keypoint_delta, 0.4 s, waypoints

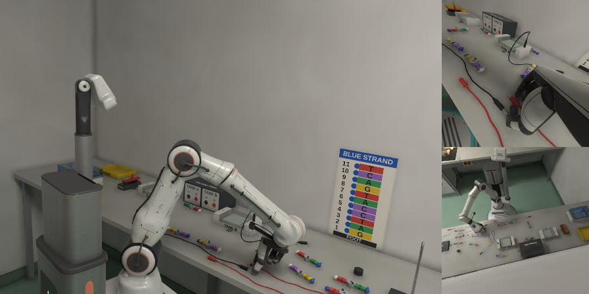R 179 715 1192, -34 94 8, 22 -1 98, 12, tips 25 43 154, 25 91 157, 8 61 105, -14 57 94, -30 55 85. Base. Camera 720, 1 21 98, 100 -7 0

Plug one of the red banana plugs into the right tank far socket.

R500510501501499503499499494t500500500i500500500m500500500r500500499l500500500
